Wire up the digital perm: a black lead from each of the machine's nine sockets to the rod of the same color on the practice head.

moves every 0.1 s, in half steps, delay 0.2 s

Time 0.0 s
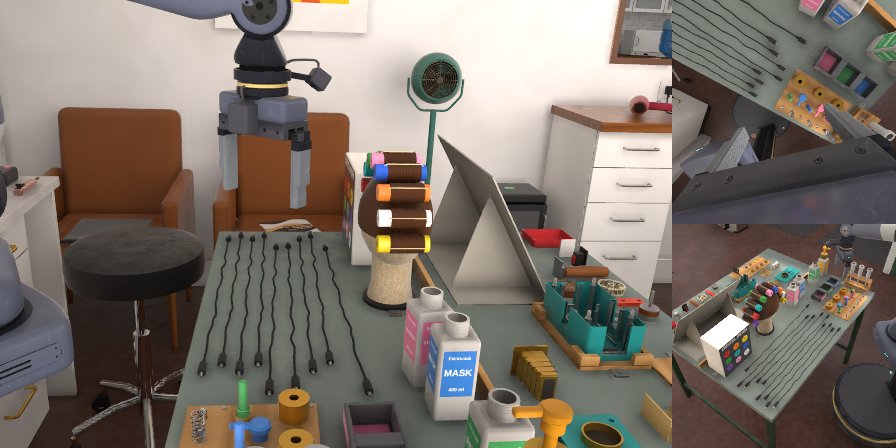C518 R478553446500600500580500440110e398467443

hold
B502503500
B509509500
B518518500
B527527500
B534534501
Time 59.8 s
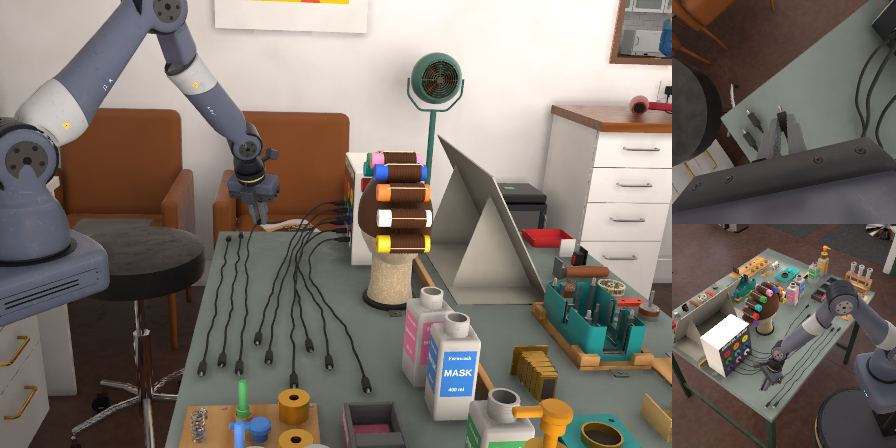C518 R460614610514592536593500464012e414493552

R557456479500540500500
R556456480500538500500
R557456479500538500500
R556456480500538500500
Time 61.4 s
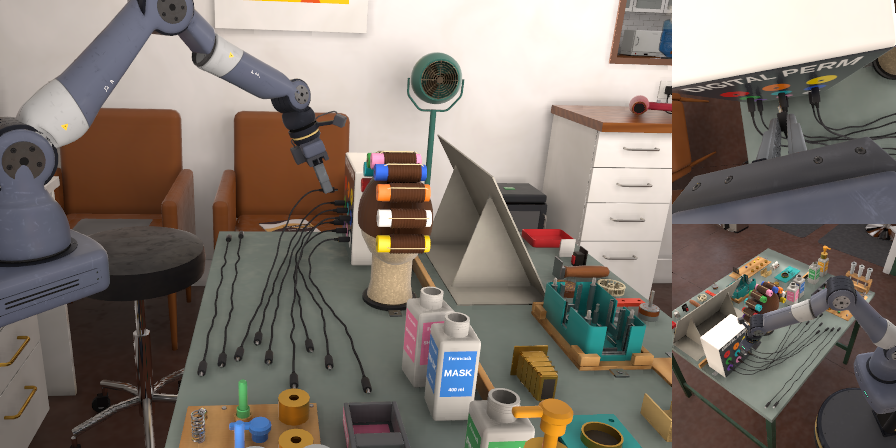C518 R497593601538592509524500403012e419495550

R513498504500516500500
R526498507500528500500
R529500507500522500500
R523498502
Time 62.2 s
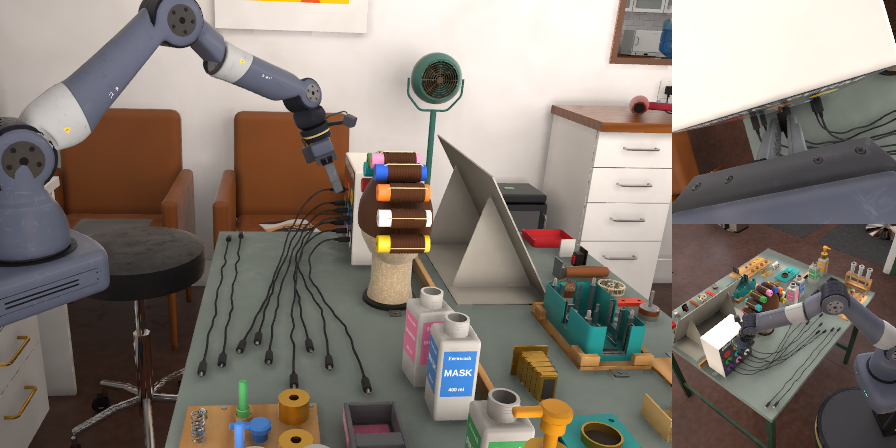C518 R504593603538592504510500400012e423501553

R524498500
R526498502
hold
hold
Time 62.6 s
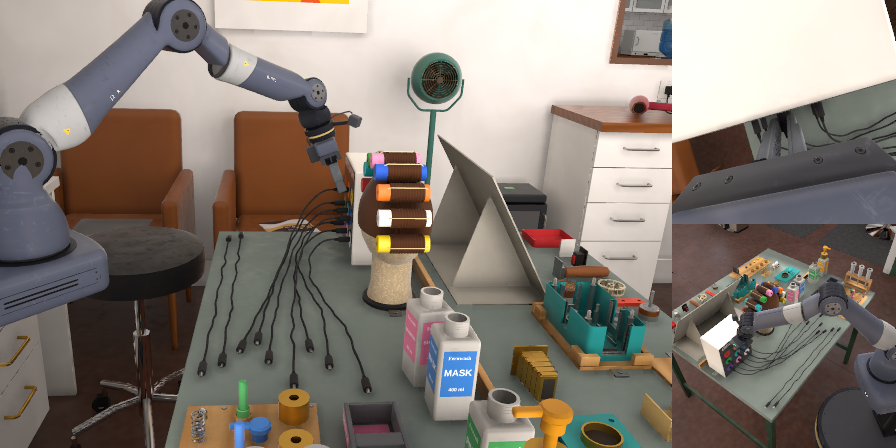C518 R505593603536593503510500400012e425503553

R521498500
R516498501
R504498498
R497498497500500494510
R497498497500500497507
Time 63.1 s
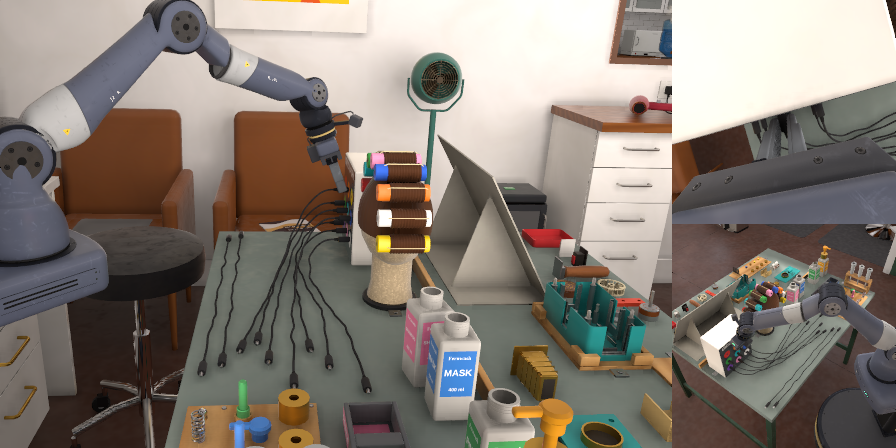C518 R506593603537593504510500400012e424502553

hold
hold
R494488497
R489468498
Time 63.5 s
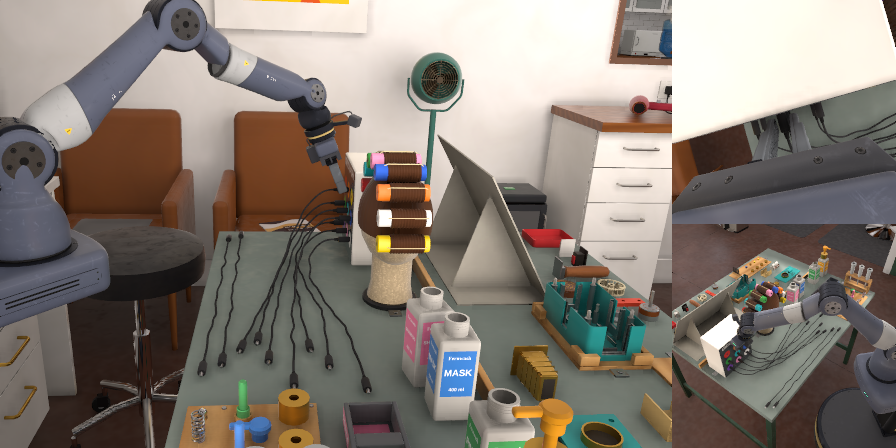C518 R505593603538592504510500400019e424502553

R477460498501492499500
R465468500500476500500
R451482504500466500500
R437494510500462500500
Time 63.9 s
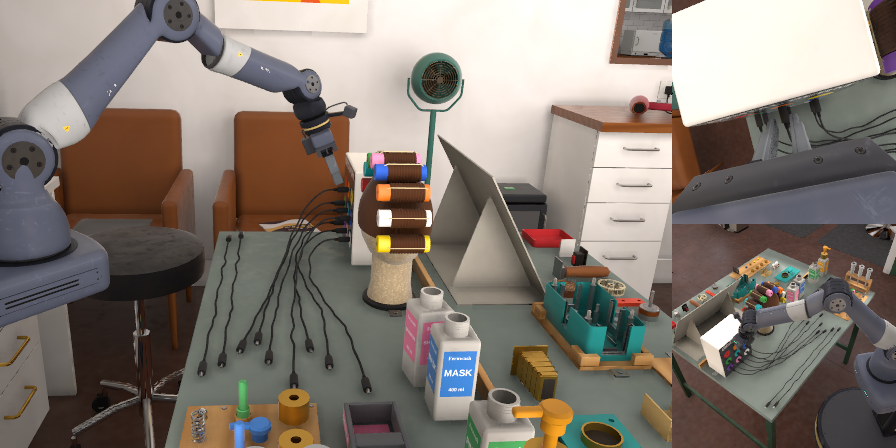C518 R501587603538592507518500402019e420496550

R429506516500462500500
R423514519500464500500
R425524521500464500500
R426532519500462500500
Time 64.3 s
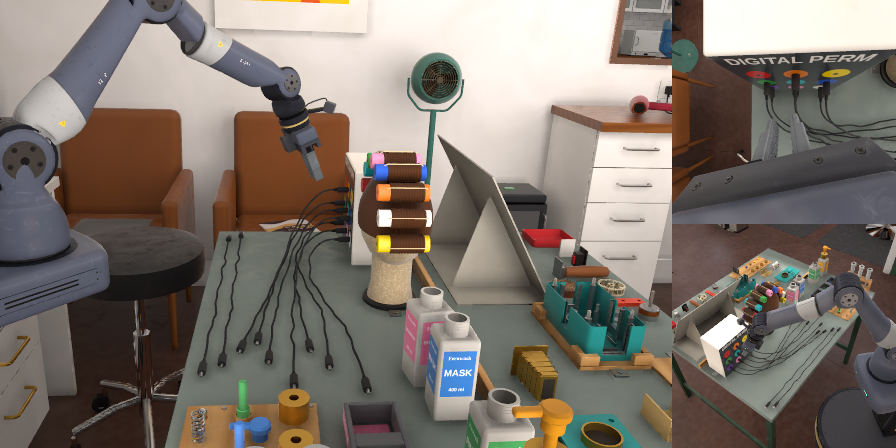C518 R486588607535592517544500410019e412489548

R429538519500462500500
R433540518500464500500
R433542518501464501500
R431544516501464501500
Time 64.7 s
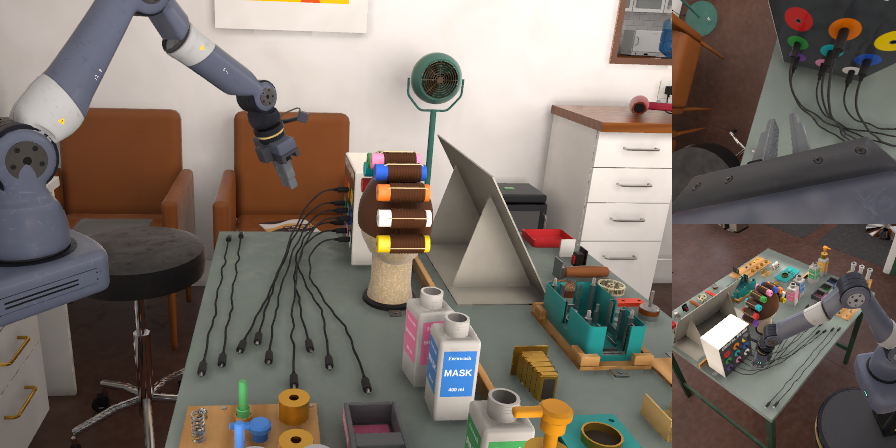C518 R471596611530592526567499426019e408487549

R433544518500464500500
R432544519500462500500
R436544517500462500500
R440542516500462500500
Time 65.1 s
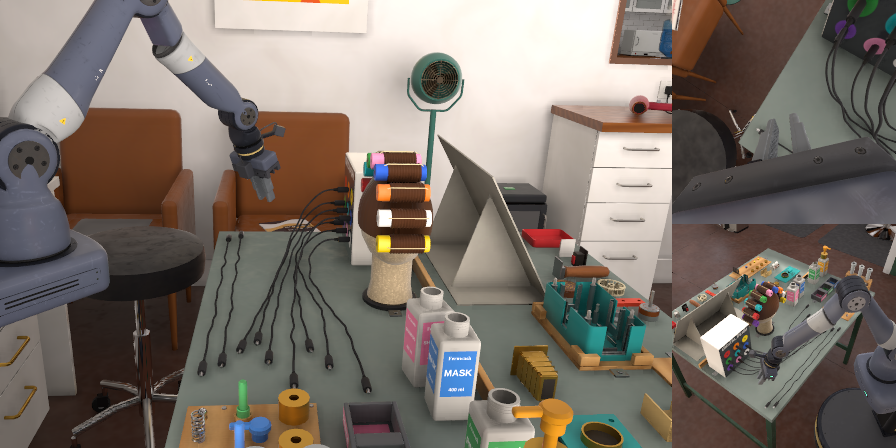C518 R454607616520592534587499450019e407488553

R448540513500464500500
R461538510501464501500
R473538506501462501500
R487536502500462500500
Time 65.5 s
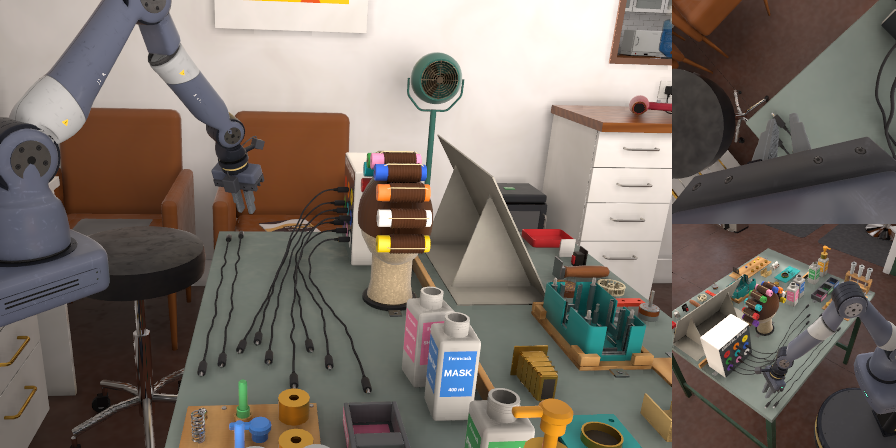C518 R444616618510592538597500475019e408492557

R494526500500470500500
R499510499
R499500499500496500500
hold
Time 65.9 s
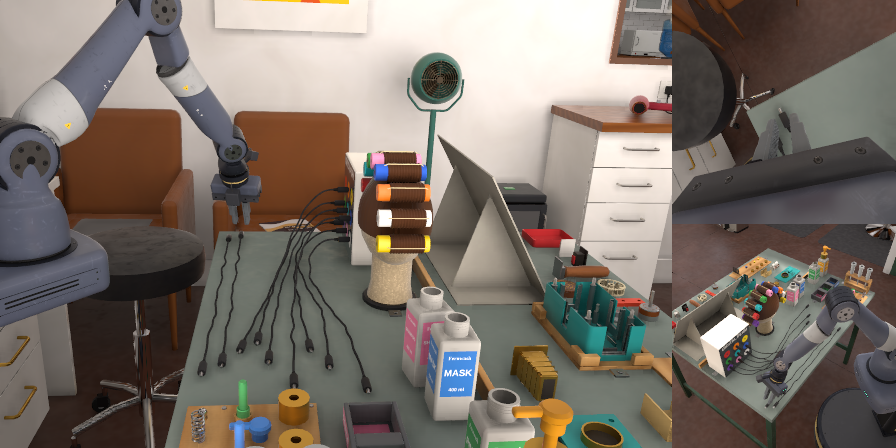C518 R443621619503592539600500492019e411496559

hold
R500520497500484500500
R500540497500470500500
R500542497501476501500
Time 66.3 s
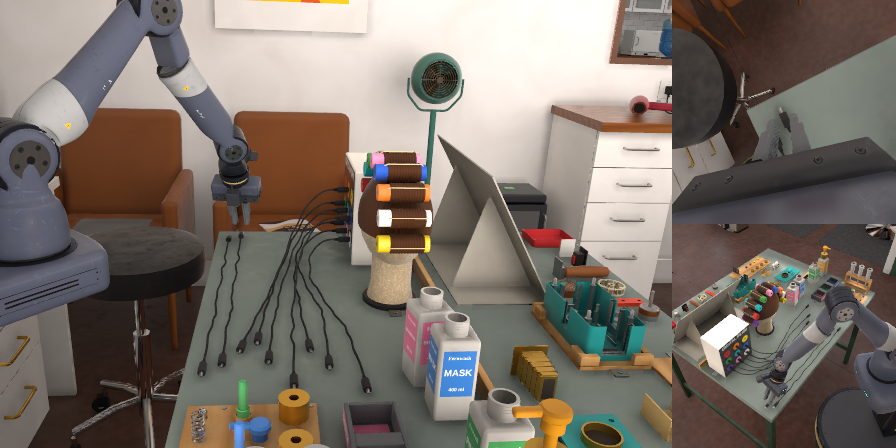C518 R443622619502592539600499497019e412498560

R499528499501486501500
R499514499500494500500
R499506499
hold
